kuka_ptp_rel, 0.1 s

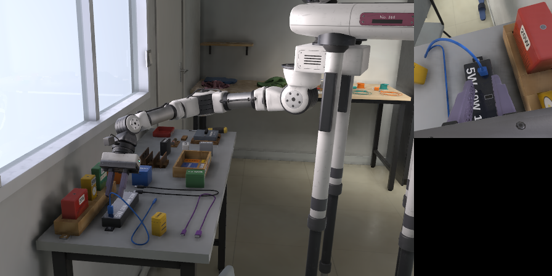R joints 5 81 -92 85 104 -52 -37, 650 489 899, -20 62 -76, 95 31 0, 27. Torso joints 667. Base. Camera -95 1400 1400, 42 -86 -27, -90 -44 1

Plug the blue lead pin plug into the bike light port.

PTP_REL {A1 -0.75, A2 2.54, A3 -0.55, A4 0.31, A5 -0.59, A6 -2.38, A7 2.54}
GRIP(43.8)
